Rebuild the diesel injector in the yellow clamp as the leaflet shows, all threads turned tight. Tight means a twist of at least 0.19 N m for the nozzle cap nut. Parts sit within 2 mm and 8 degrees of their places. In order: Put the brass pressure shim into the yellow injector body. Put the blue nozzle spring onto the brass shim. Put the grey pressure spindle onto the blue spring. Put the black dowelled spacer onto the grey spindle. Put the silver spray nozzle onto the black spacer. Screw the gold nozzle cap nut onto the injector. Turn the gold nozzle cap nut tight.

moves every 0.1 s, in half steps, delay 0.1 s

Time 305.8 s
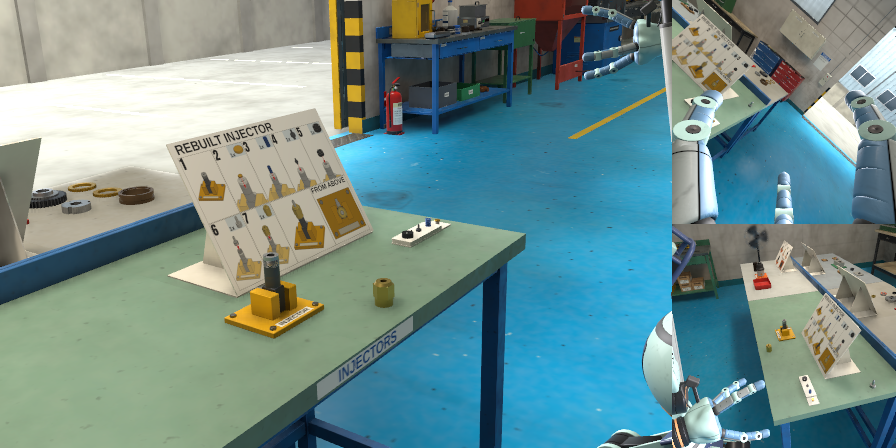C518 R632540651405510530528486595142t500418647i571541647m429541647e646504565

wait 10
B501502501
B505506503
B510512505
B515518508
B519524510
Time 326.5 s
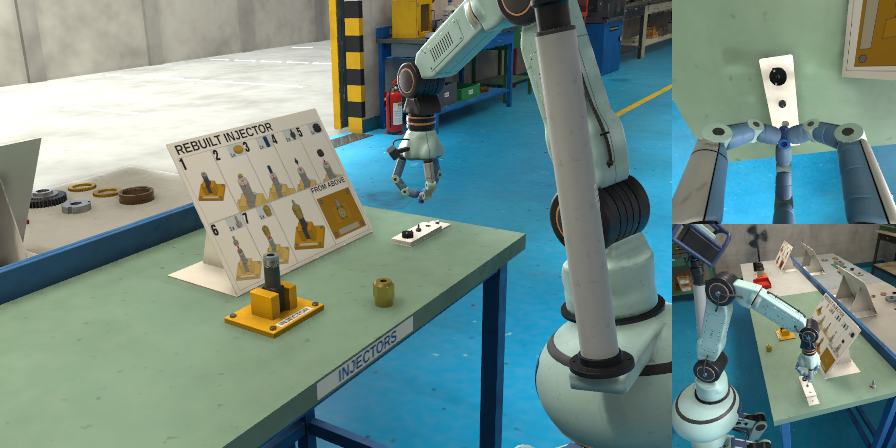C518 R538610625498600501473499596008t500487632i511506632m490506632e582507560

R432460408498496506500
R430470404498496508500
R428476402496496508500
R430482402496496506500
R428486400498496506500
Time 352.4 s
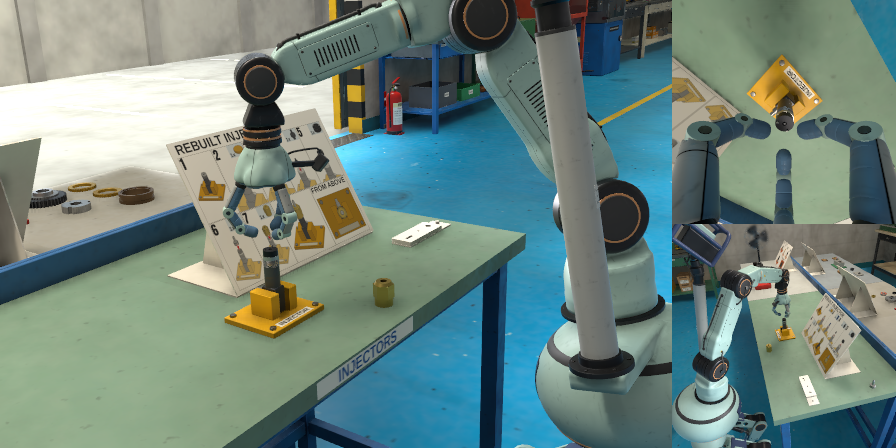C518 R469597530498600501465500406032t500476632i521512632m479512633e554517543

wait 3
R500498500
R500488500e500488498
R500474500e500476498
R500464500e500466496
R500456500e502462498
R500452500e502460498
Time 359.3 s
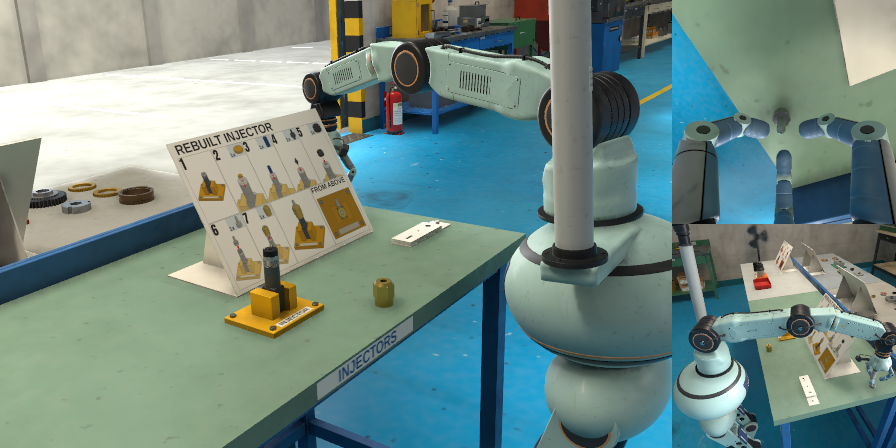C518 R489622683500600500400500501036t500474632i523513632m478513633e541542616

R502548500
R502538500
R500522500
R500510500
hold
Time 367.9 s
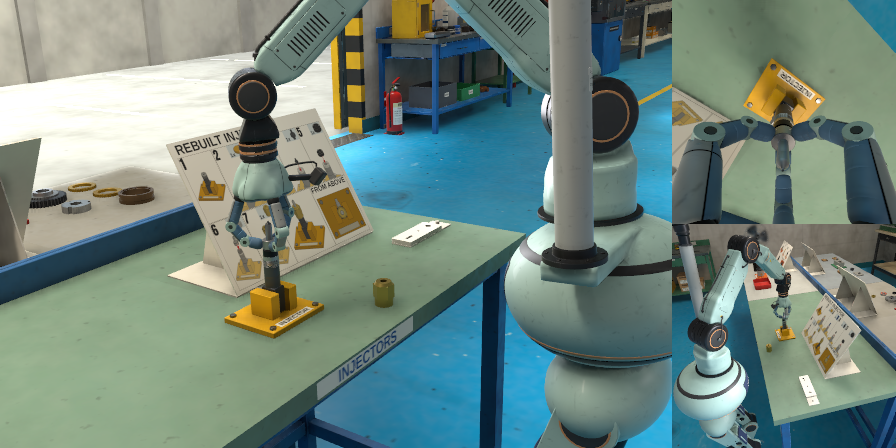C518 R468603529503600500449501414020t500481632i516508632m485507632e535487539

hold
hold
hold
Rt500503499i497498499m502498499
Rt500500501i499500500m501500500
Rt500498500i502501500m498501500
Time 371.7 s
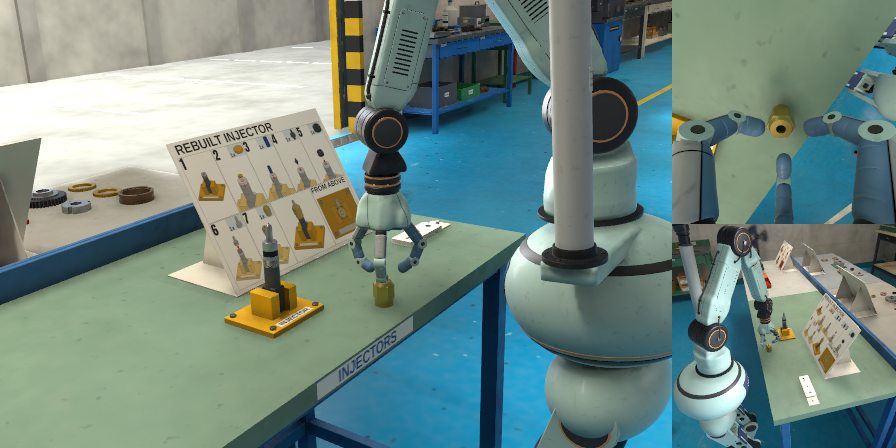C518 R515620538500600500577500436046t500469632i527516632m474515632e547477544

R496510500
R492522502500502500500
R494534502
R498538500
R500530500
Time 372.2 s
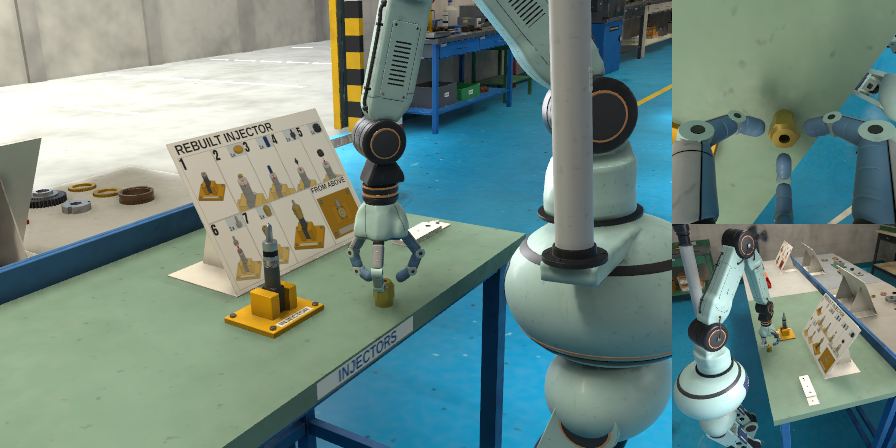C518 R514625538500600500576500435046t500469632i527516632m474515632e543480543

R500516500
R500506500
hold
hold
Rt500503500i496498500m504498500
hold
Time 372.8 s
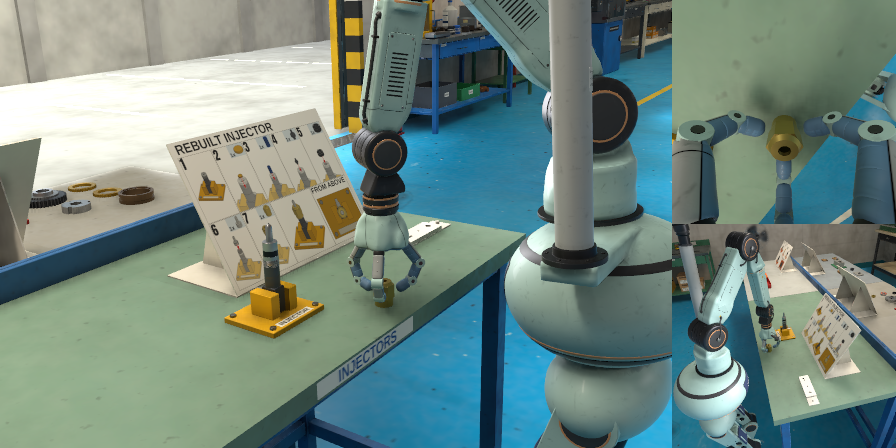C518 R514629538500600500576500435046t500469632i527516632m474515632e539483543

Rt500504500i496498500
Rt500505500i496498500m504498500
Rt500505500i496498500
Ri496498500m504498500
Rt500503500i496497500m504498500
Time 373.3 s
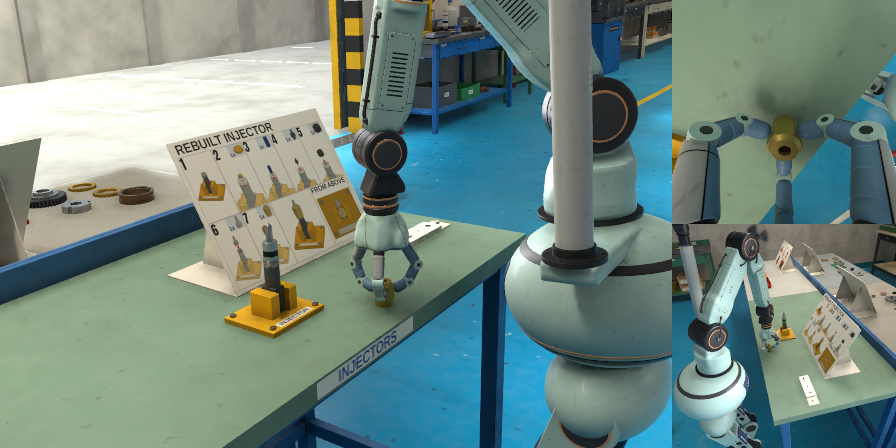C518 R514629538500600500576500435032t500476632i521513632m479512632e539483543

Rt500503500i499499500m504498500
Rt500499499i499499499m501499499
Rt500502498i494497497m505497497
Rt500504497i492495495m507496495
Ri493496496
Rt500505497i493496496m507496496
Rt500505498
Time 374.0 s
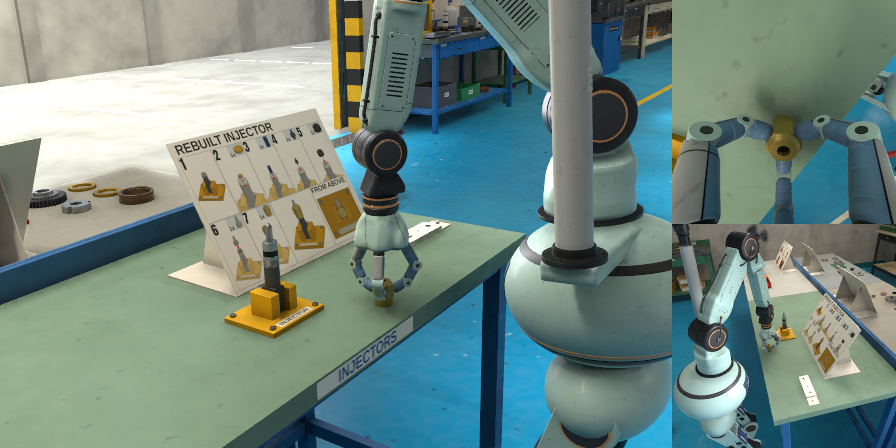C518 R514629538500600500576500435027t500477632i519511632m482510631e539483543

hold
hold
R500488500
R498472500
R498448500500498500500
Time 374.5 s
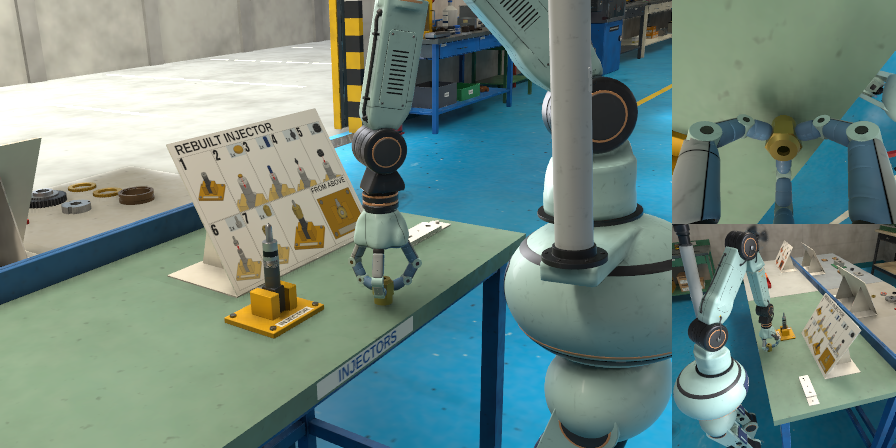C518 R514627538500600500576500435027t500478632i519511632m482510631e540482543

R496426498500494500500
R486402497500484500500t500506497i492495496m508496496
R474390496500474498500i491495495m509495496
R453390491500470498500t500507496i490494494m510495494
R433400488500468498500
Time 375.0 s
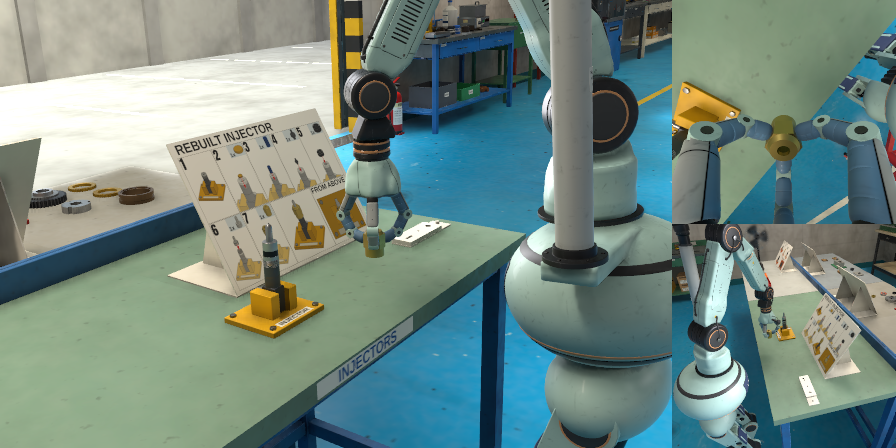C518 R510602537500600500585500447027t500478632i519511632m482510632e558470544

R413418485500468498500m510495494
R397434480500468500500
R387452479500468500500
R385464479500468500500
R397484480498476500500
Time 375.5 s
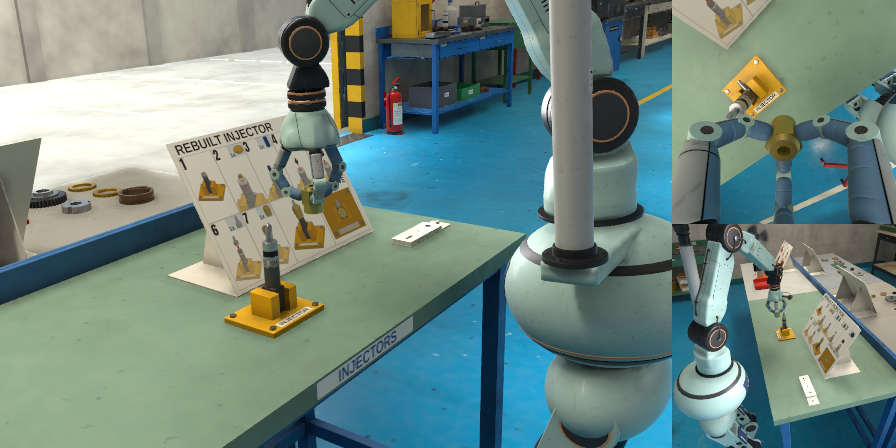C518 R484583533501600500597499475027t500478632i519511632m482510632e557471543

R413500483498484502500
R449516491
R480524495500498502500
R496518498
hold
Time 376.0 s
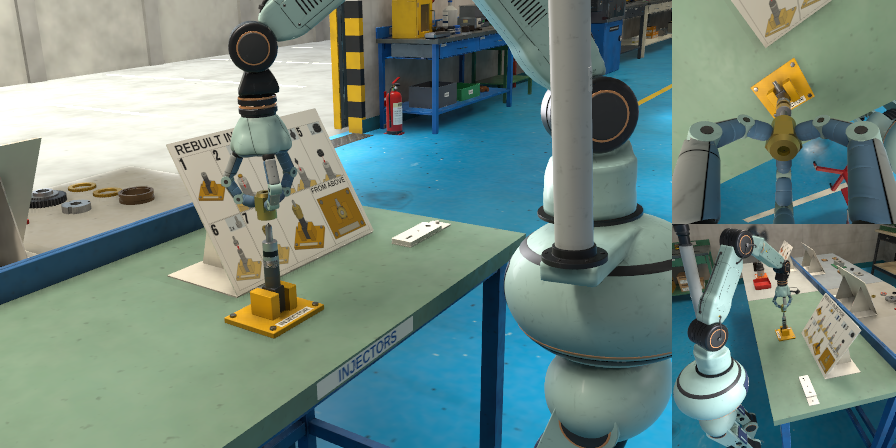C518 R468585530501600500599499485027t500478632i519511632m482510632e543480540

hold
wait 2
R502502500
R504508500
R504522500
R500536500
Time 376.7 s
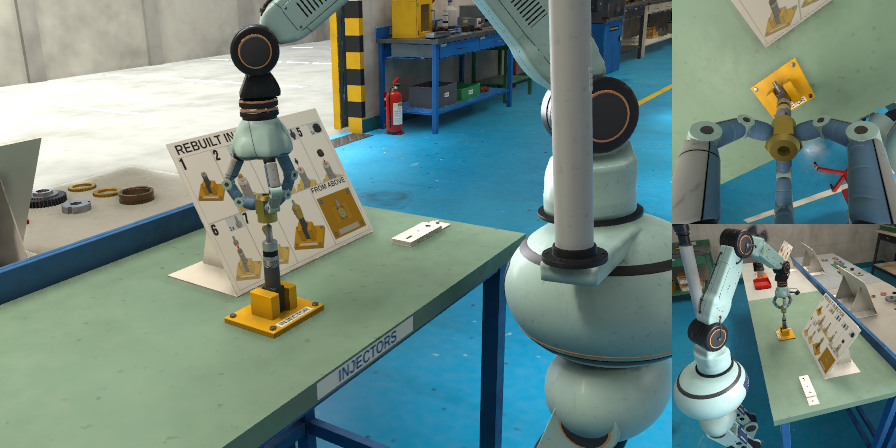C518 R469586529500600500599500485027t500478632i519511632m482510632e543480540

R498540500
R500540500
R502538500
R502534500
R500532500
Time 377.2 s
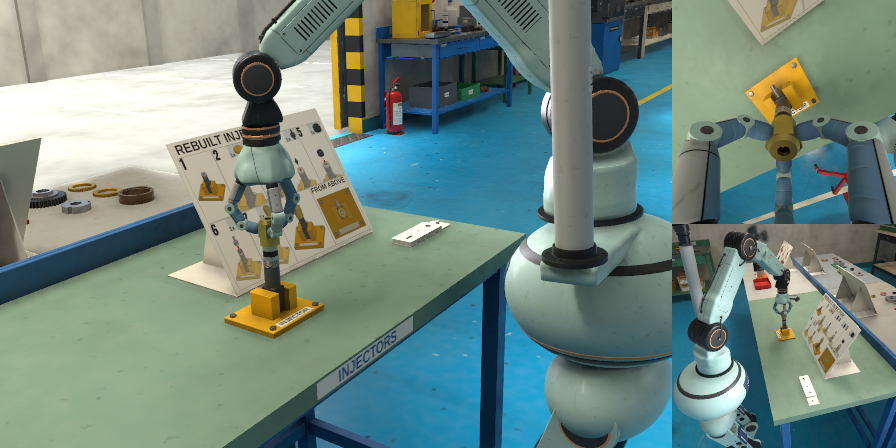C518 R469597529500600500599500485027t500478632i519511632m482510632e538483540

R500530500
R500516500
hold
hold
hold
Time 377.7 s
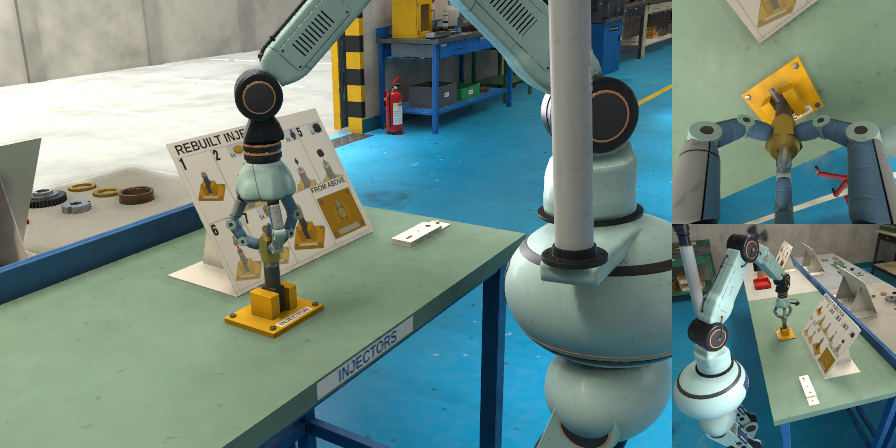C518 R469603529500600500599500485027t500478632i519511632m482510632e536486539

hold
R500500502500550500500
R500500500500600500500
R500500500500618500500t500507497m510493494
R500500500502618500500
R500500500502618500500
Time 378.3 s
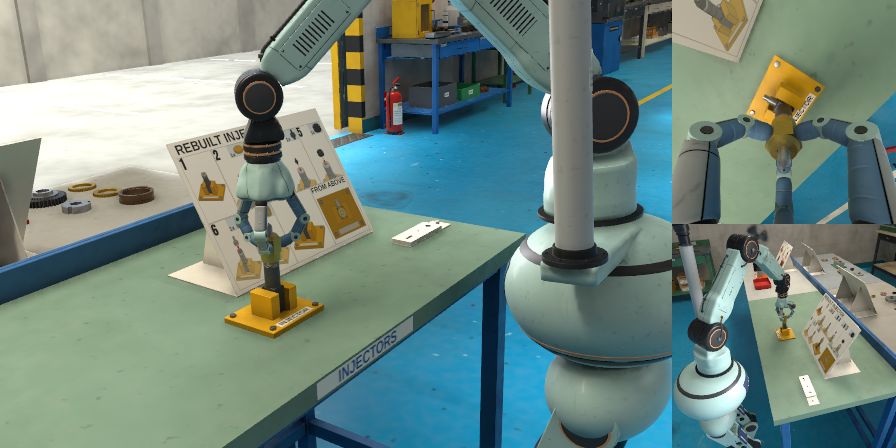C518 R469603529500600500574500433027t500478632i519511632m482510632e536486539

R500500502500620500500
R500500502500618500500
R500500502500620500500
R502500500500618500500
R502500500500618500500
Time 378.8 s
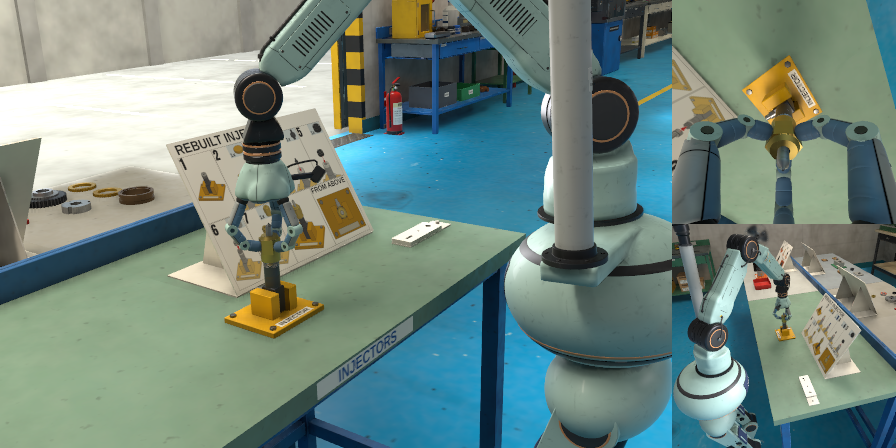C518 R468603529500600500472500404027t500478632i519511632m482510632e536486539

R500500500500618500500
R500500500500616500500
R502500500500620500500
R502500500500618500500
R500500500500620500500
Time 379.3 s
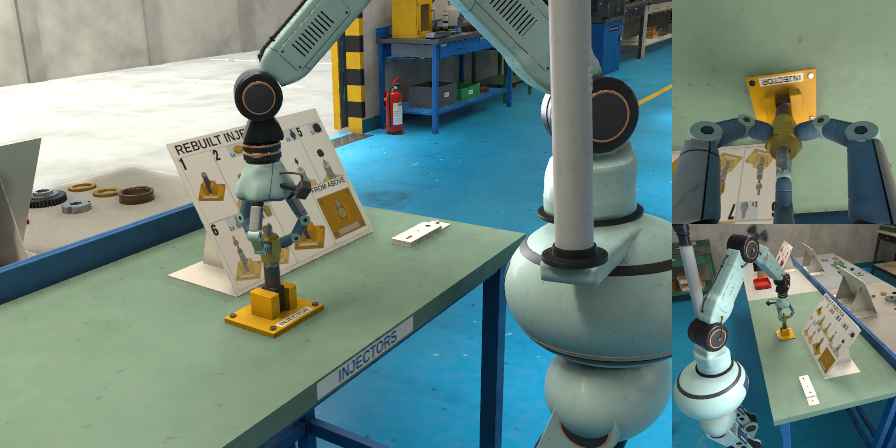C518 R468603529500600500402500483027t500478632i519511632m482510632e536486539

R500500500500618500500
R502500500502618500500
R502500500502620500500
R500500500500620500500
R500500500500618500500
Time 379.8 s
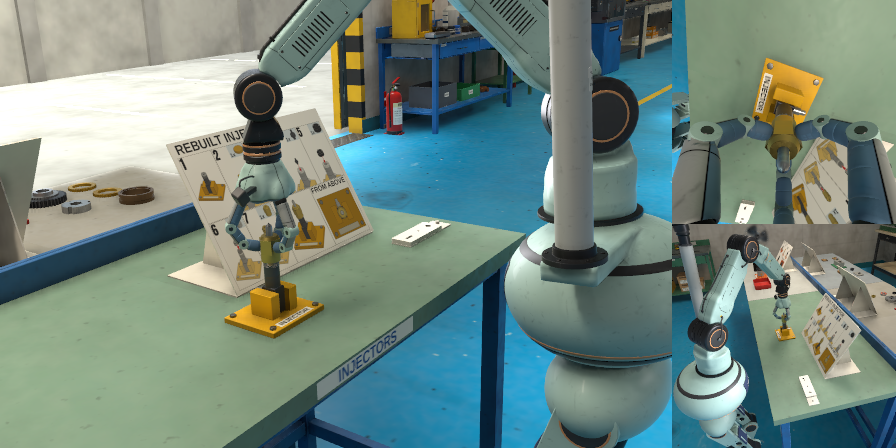C518 R469603530500600500442500581027t500478632i519511632m482510632e535486539

R500500500502618500500
R500500500502620500500
R500500500502618500500
R500500500502618500500t500505497i492496496m507495495
R500500500502618500500t500502499i497499499m503498499
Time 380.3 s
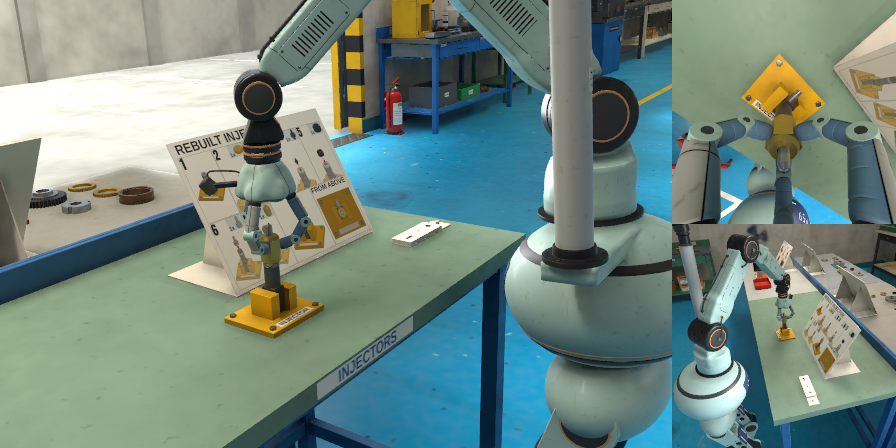C518 R469603529500600500547500588027t500478632i519510632m482510632e535486539

R500500500500612500500t500499500i501500500m499500500
R500500500500570500500t500497500i503501500m498502500
R500500500500524500500t500495500i504502499m496502499
Rt500493500i506504500m493504500
Rt500496500
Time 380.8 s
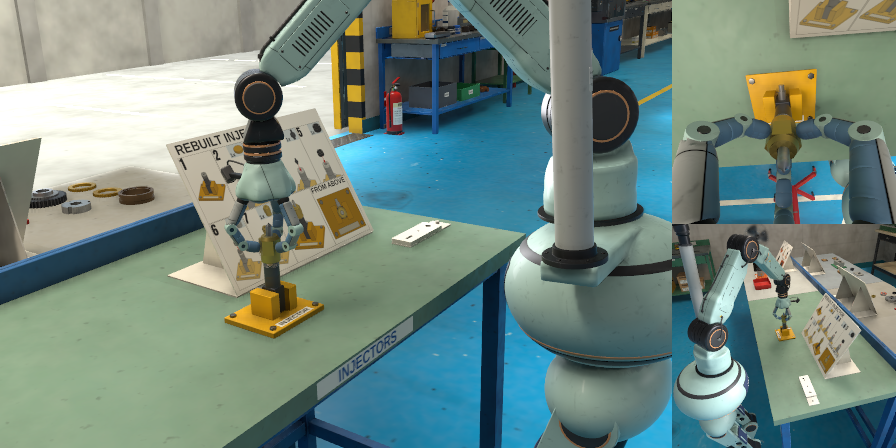C518 R469603529500600499595500532033t500474632i521511632m479512632e535486540

Ri503502501m497502501
R500500500500492500500
R500500500500450500500
R500500500500406500500
R500500500500386500500
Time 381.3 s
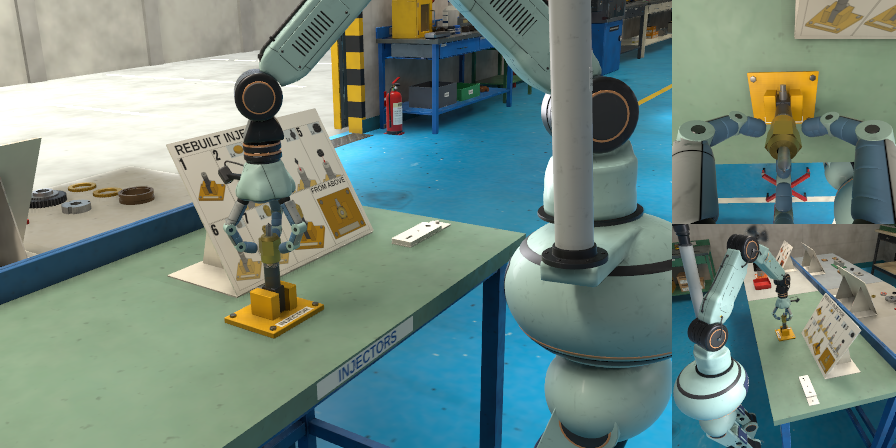C518 R469603529500600500589500546043t500470632i526515632m474514633e535486540

R500500500498384500500
R500500500498384500500
R500500502498382500500
R500500500500384500500
R500500500500382500500
